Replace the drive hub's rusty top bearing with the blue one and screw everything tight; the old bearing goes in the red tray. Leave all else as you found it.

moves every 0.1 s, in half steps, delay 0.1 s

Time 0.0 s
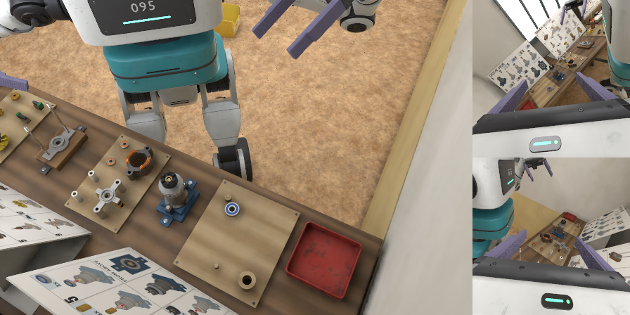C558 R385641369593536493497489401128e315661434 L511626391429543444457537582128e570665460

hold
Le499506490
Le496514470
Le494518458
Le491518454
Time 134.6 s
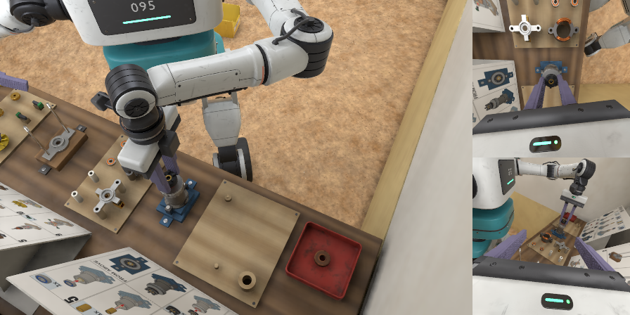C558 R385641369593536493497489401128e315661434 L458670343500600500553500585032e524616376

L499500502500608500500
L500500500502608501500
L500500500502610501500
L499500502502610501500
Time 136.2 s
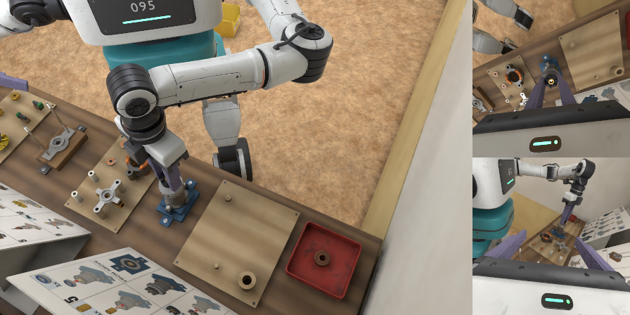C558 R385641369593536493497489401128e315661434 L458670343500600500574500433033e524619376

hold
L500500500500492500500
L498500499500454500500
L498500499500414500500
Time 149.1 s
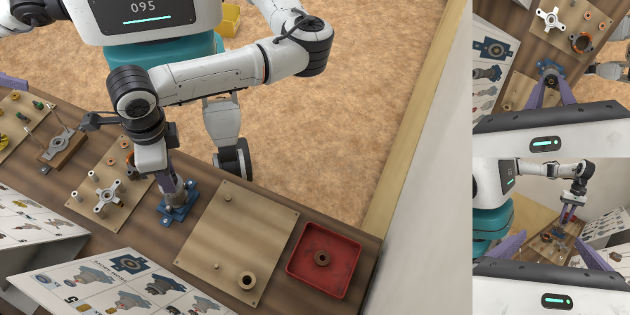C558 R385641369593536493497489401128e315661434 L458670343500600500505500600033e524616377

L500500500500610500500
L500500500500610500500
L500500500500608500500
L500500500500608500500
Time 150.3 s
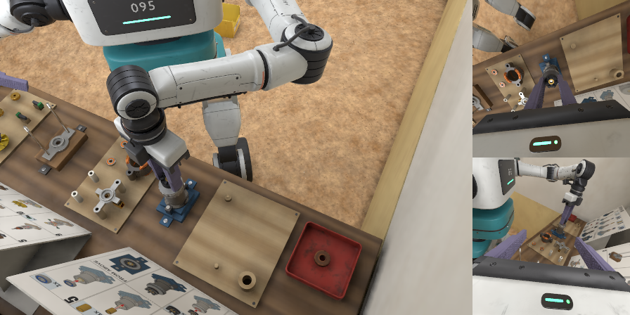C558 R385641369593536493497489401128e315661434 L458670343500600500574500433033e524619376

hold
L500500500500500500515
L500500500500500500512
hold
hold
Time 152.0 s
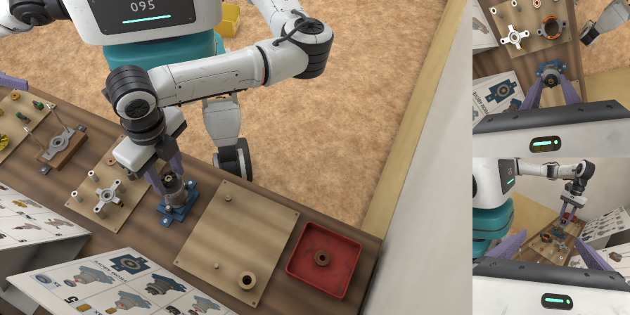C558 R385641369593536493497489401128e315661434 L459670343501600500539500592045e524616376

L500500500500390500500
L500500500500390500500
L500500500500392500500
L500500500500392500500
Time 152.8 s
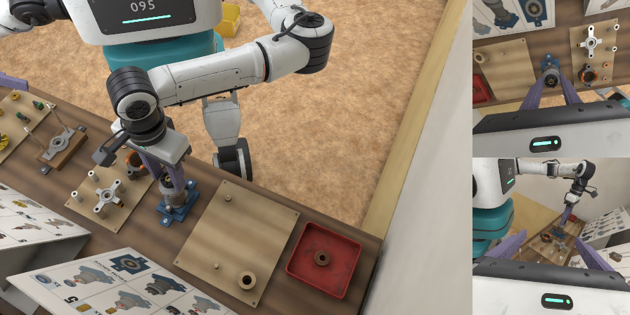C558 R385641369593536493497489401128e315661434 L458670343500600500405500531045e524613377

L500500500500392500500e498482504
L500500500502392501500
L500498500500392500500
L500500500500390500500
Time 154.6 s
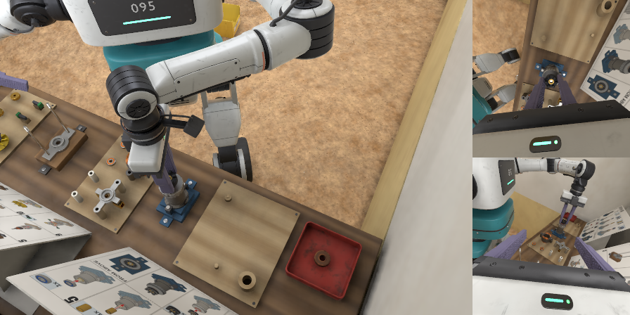C558 R385641369593536493497489401128e315661434 L458670343500600500496500400032e524607378

L500500500500508500500
L500500500500546500500
L500500500500588500500
L500500500500606500500
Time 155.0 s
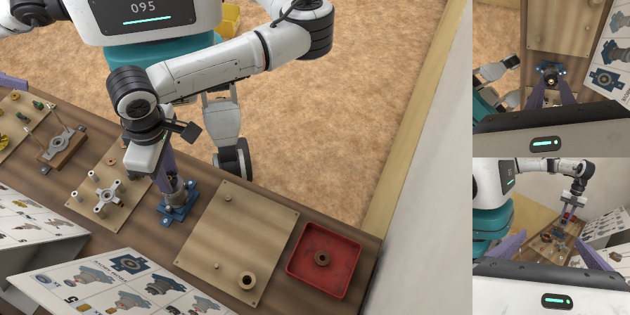C558 R385641369593536493497489401128e315661434 L458670343500600500462500408032e524608378

L500500500500608500500
L500500500500608500500
L500500500500608500500
L500500500500608500500
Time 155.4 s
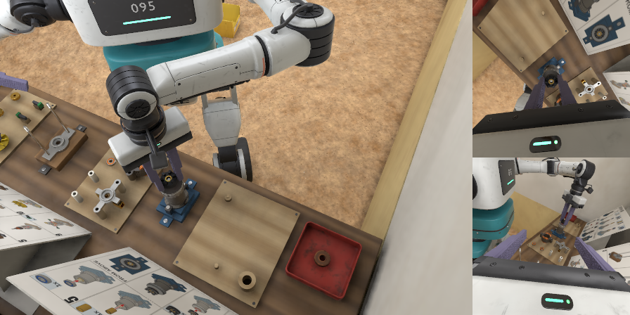C558 R385641369593536493497489401128e315661433 L458670343500600500406500465032e524611377

L500500500500608500500
L500500500500610500500
L500500500500610500500
L500500500500608500500
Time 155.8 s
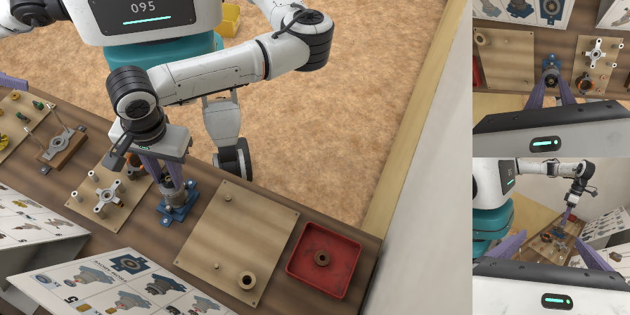C558 R385641369593536493497489401128e315661433 L458670343500600500411500546032e524613377

L500500500500608500500
L500500500500608500500
L500500500500608500500
L500500500500610500500
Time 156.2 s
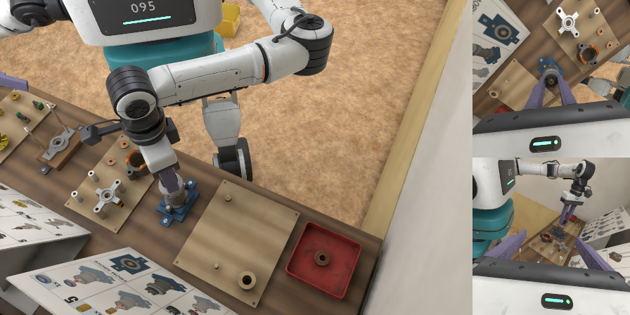C558 R385641369593536493497489401128e315661433 L458670343500600500474500597032e524615377

L500500500500610500500
L500500500500608500500
L500500500500608500500
L500500500500608500500
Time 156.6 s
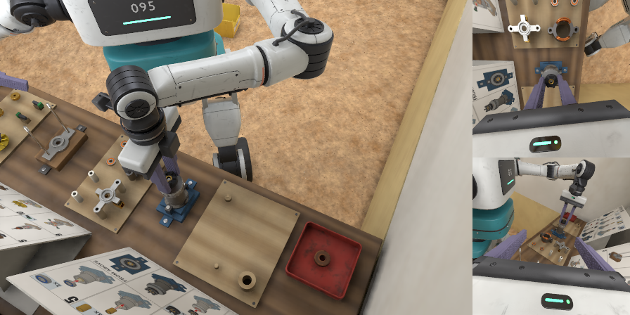C558 R385641369593536493497489401128e315661433 L458670343500600500554500584032e524617376

L500500500500608500500
L500500500500610500500
L500500500500610500500
L500500500500608500500
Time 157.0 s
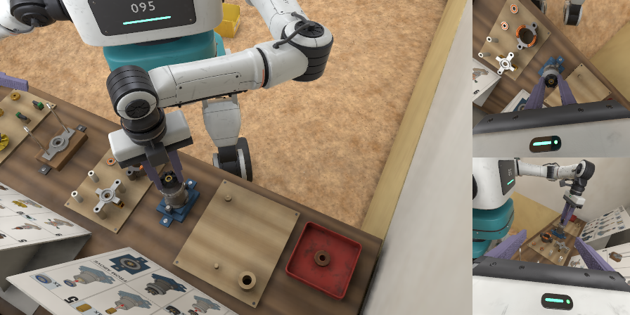C558 R385641369593536493497489401128e315661433 L458670343500600500599500517032e524618376

L500500500500608500500
L500500500500608500500
L500500500500602500500
L500500500500562500500
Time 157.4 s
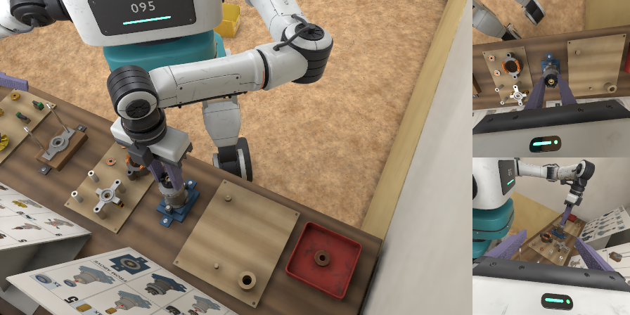C558 R385641369593536493497489401128e315661434 L458670343500600500580500440032e524619376

L500500500500522500500
hold
hold
L500500500500498500514
L500500500500498500513
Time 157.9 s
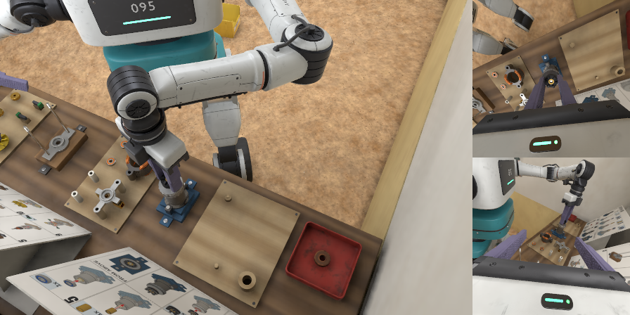C558 R385641369593536493497489401128e315661434 L458670343500600500574500433032e524619376

hold
hold
L500500500502494501500
L500500500502456501500
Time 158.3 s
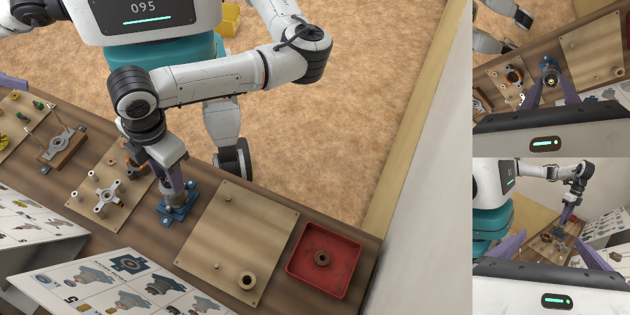C558 R385641369593536493497489401128e315661434 L458670343500600500575500434045e524619376

L500500500500414500500
L500500500498396499500
L500500500500392500500
L500500500500392500500
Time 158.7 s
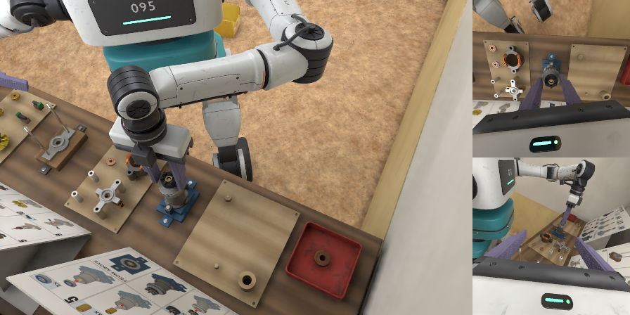C558 R385641369593536493497489401128e315661434 L458670343500600500600500491045e524619376

L500500500500392500500
L498500499500392500500
L500500500502392501500
L500500500502394501500
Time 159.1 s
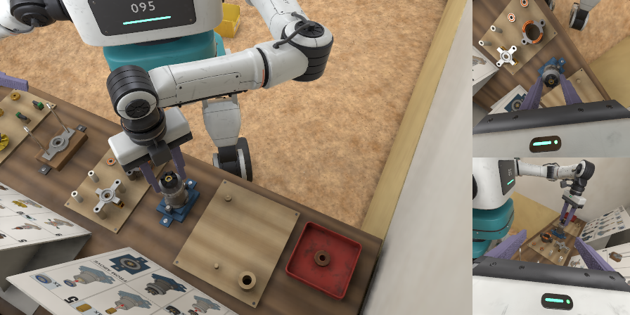C558 R385641369593536493497489401128e315661434 L458670343500600500574500568045e524618376

L500500500500394500500
L500500500500392500500e499484502
L500500500500392500500
L500500500500392500500
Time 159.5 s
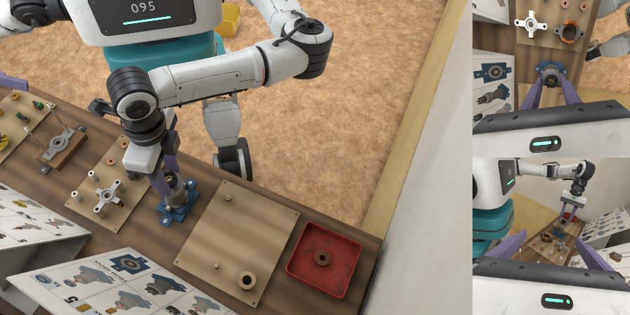C558 R385641369593536493497489401128e315662433 L458670343500600500501500600045e524615377

L500500500500392500500
L500500500500392500500
L500500500500394500500
L500500500500394500500
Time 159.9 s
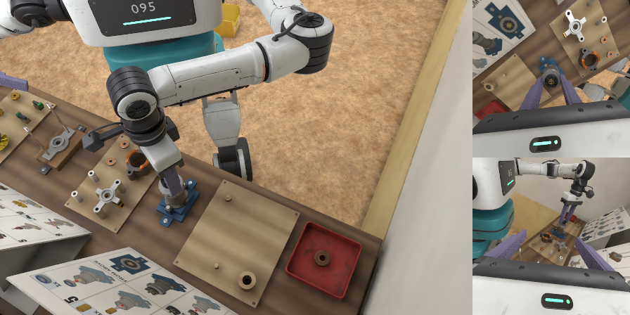C558 R385641369593536493497489401128e315662433 L458671343500600500427500568045e524614377

L500500500500392500500
L500500500500392500500
L500500500500392500500
L500500500501392498500
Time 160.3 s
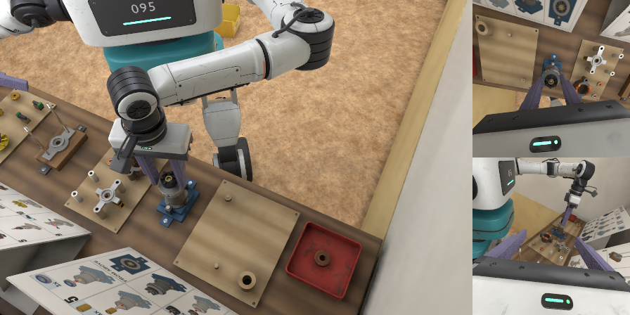C558 R385641369593536493497489401128e315662433 L458671343500600500400500493045e525612377

L500500500501394498500
L500500500500394500500
L500500500500400500500
L500500500500438500500
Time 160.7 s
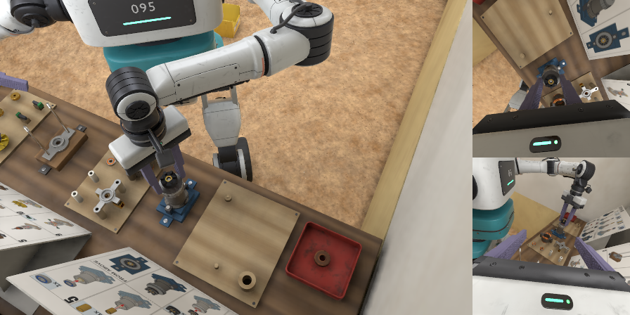C558 R385641369593536493497489401128e315662433 L458671343500600500436500423045e524609378

L500500500500478500500
hold
hold
L500500500500502500460
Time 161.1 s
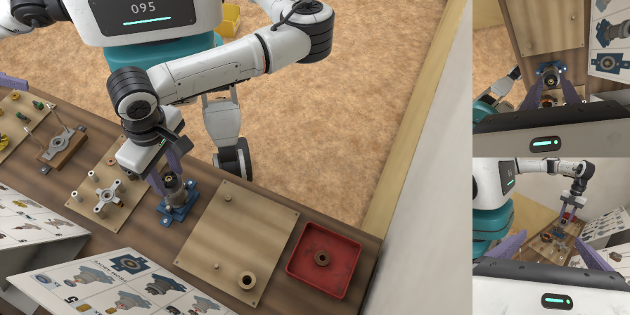C558 R385641369593536493497489401128e315662433 L458671343500600500452500412045e524609378

L500500500500502500460
L500500500500500500460
hold
L500500500500500500467
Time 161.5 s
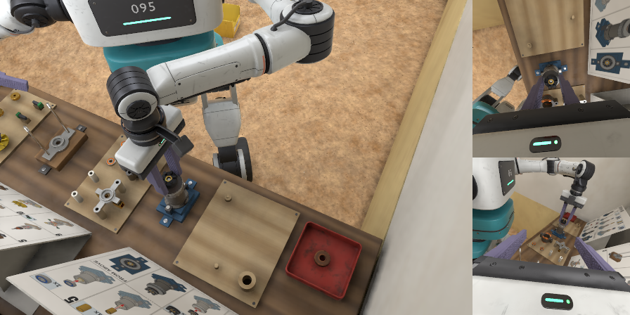C558 R385641369593536493497489401128e315662433 L458671343500600500452500412033e524609378

hold
L500500500500508500500
L499500502500546500500
L499500502500586500500
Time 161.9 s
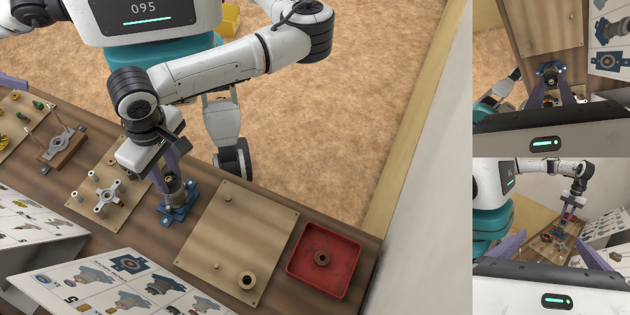C558 R385641369593536493497489401128e315662433 L458671343500600500439500421033e524610378

L500500500500606500500
L500500500500610500500
L500500500500608500500
L500500500500608500500
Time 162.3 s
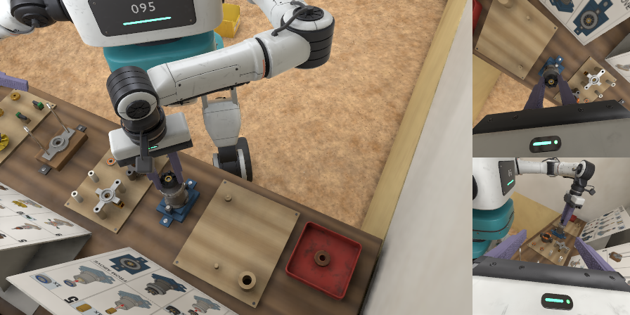C558 R385641369593536493497489401128e315662433 L458671343500600500400500490033e524612377

L500500500500608500500
L500500500500608500500
L500500500500608500500
L500500500500610500500
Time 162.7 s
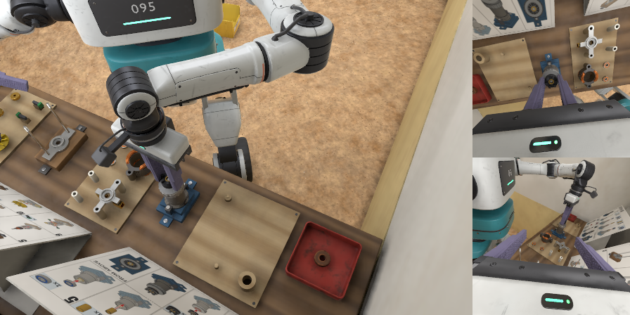C558 R385641369593536493497489401128e315662433 L458671343500600500425500567033e524614377

L500500500500610500500
L500500500499608502500
L500500500499608502500
L500500500500608500500
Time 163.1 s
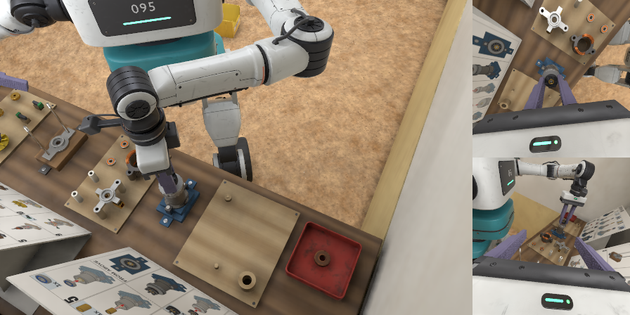C558 R385641369593536493497489401128e315662433 L459671343500600500499500600033e524616377

L498500499500608500500
L498500499500610500500
L498500499499610502500
L500500500501608503500
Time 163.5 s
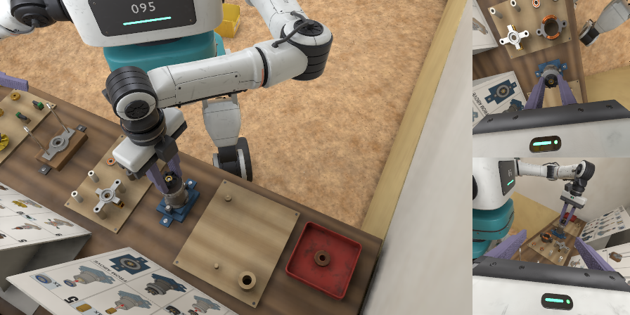C558 R385641369593536493497489401128e315662433 L458671343501600500574500568033e524618376

L500500500501608503500
L498500499499608502500
L497500501500602500500
L500500500500594500500
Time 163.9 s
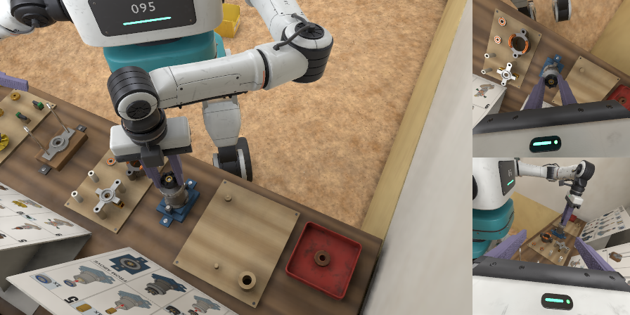C558 R385641369593536493497489401128e315662433 L458671343500600500600500495032e524619376

L500500500500584500500
L500500500500576500500
L498500499500564500500
L498500499500552500500
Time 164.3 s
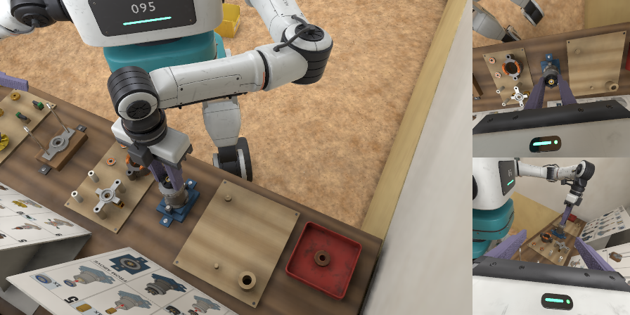C558 R385641369593536493497489401128e315662433 L458671343500600500583500444034e524619376

L500500500500532500500
hold
hold
hold
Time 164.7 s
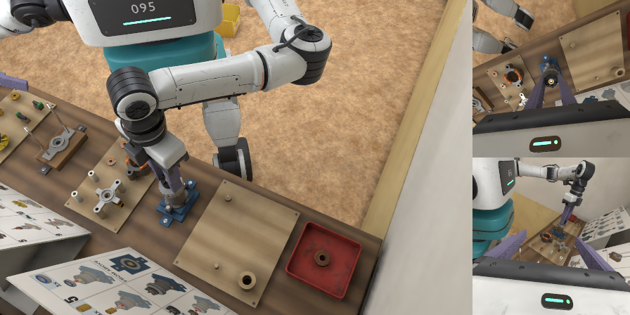C558 R385641369593536493497489401128e315662433 L458671343500600500575500434033e524620376

L500500500500502500540
L500500500500502500540
L499500502500502500540
L500500500500502500539
L500500500
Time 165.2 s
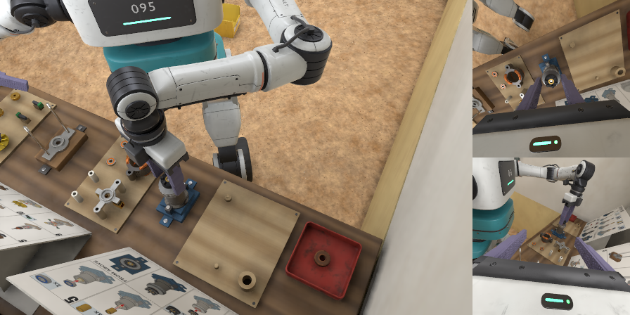C558 R385641369593536493497489401128e315662433 L458671343500600500574500433072e524620376

hold
hold
hold
L500492500
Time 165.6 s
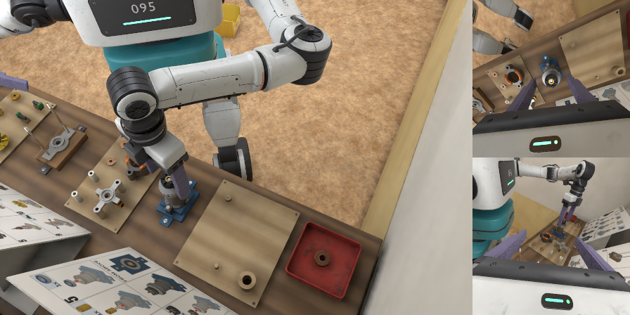C558 R385641369593536493497489401128e315662433 L458671343500600500574500433080e524620376

L500474500e501476503
L502456501495492504500e511454508
L504446502484474507500e530452516
L508446507477462513500e547464523
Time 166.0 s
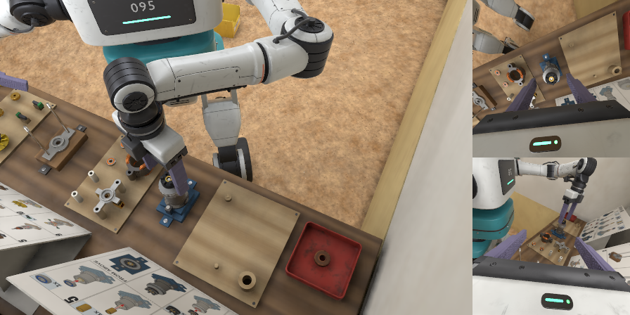C558 R385641369593536493497489401128e315661434 L459664343498600497578499437080e527612378

L515450515474456518500
L521458523472454521500
L525464530472452526500
L527472533476454528500
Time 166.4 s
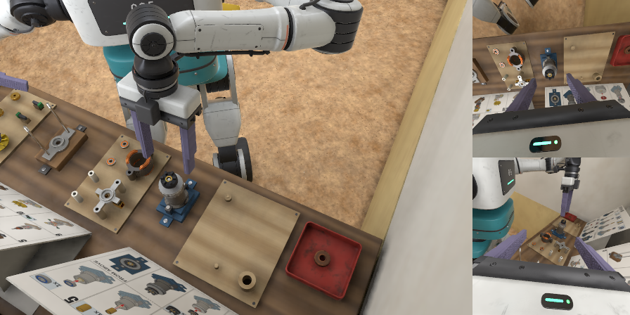C558 R385641369593536493497489401128e315661434 L462653347489596474594501467080e542608386

L529478534479456530500
L527484531483462527500
L519490524488474521500
L510494515492484514500
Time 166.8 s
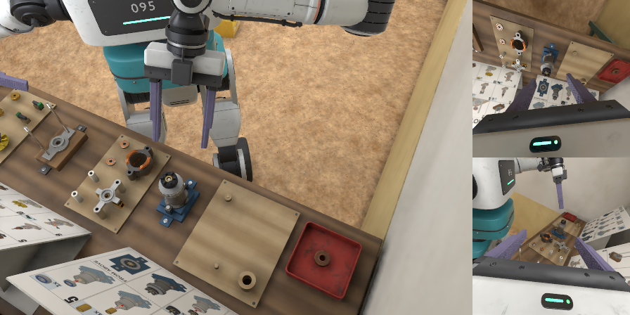C558 R385641369593536493497489401128e315661434 L468649354481587454598519495080e554609394

hold
L502500501
hold
hold
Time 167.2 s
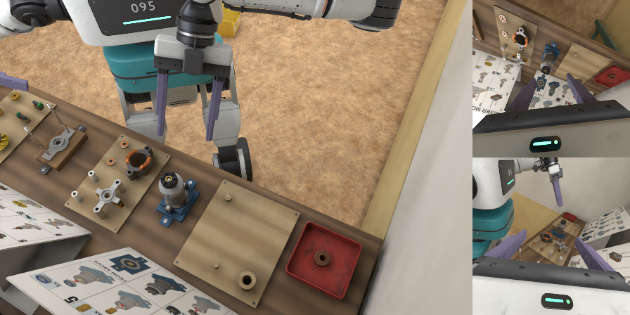C558 R385641369593536493497489401128e315661434 L469648355479585451597523499080e555610395

hold
hold
hold
hold
